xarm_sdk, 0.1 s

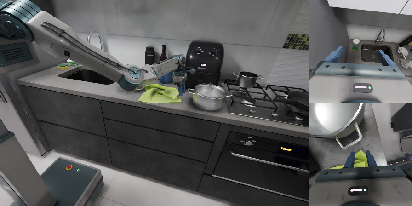R 506 -788 971, -6 -25 -97, -97 26 0, 35. L 426 389 1566, 82 0 -58, 0 -100 -1, 110. Camera -368 -835 1411, 82 22 -52, 28 -96 3
right.set_servo_cartesian([506.3, -788.0, 971.3, -179.9, -14.8, -105.2])
right.set_gripper_position(271)
left.set_servo_cartesian([426.0, 389.4, 1566.0, -179.5, -54.7, -0.3])
left.set_gripper_position(850)

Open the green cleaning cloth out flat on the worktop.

right.set_servo_cartesian([506.8, -788.4, 971.0, -179.7, -15.2, -105.3])
right.set_gripper_position(266)
left.set_servo_cartesian([425.4, 389.7, 1566.1, -179.5, -54.8, -0.3])
